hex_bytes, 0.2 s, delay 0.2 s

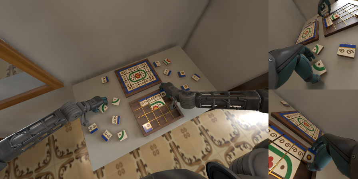R 209 684 271, 1 99 13, -43 -12 90, 46, tips 15 15 124, 23 76 125, 7 76 125, -10 42 57. L -220 692 168, 0 100 1, -66 0 -76, 59, tips 15 -10 124, 24 -84 126, 7 -84 126, -10 -40 66. Base. Head -19 67. Camera 733, 0 92 39, 100 0 0

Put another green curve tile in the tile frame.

8007FE8408047F87FBAC58008008008008008008008008008008008007FD7FF86980080080062E800800800800800800800800800800800800800800800800800
